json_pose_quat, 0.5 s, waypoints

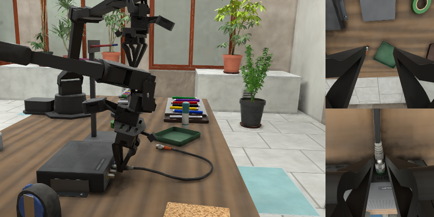R 418 -107 31, -25 -1 -97, 5 -100 0, 17. L 396 162 240, -1 -1 -100, 7 100 -1, 40. Camera 580 -752 313, -10 97 -22, 99 11 2
{"right": {"position": [0.418, -0.107, 0.031], "rotation": [0.004, 0.992, 0.025, -0.126], "gripper": 0.017}, "left": {"position": [0.396, 0.162, 0.240], "rotation": [0.005, -0.034, -0.999, 0.004], "gripper": 0.040}}

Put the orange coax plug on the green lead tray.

{"right": {"position": [0.418, -0.107, 0.065], "rotation": [0.004, 0.992, 0.021, -0.126]}, "left": {"position": [0.461, 0.122, 0.154], "rotation": [0.015, -0.123, -0.990, 0.062], "gripper": 0.034}}
